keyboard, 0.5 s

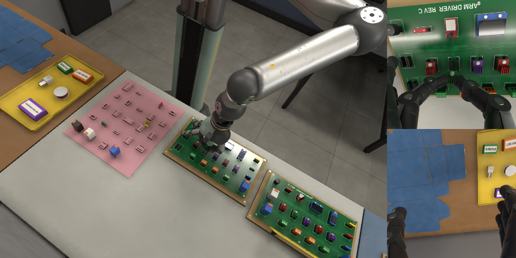R -620 395 742, 0 100 0, 82 0 -57, 126, tips 0 -75 145, 23 74 147, 0 74 147, -23 74 147. L 134 657 359, -7 100 4, 76 8 -65, 5, tips 0 13 144, 23 -79 145, 0 -11 146, -23 -87 141. Base. Camera 728, 11 84 54, 99 -13 0

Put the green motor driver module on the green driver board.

L> d3 f11 w1 q6 x5
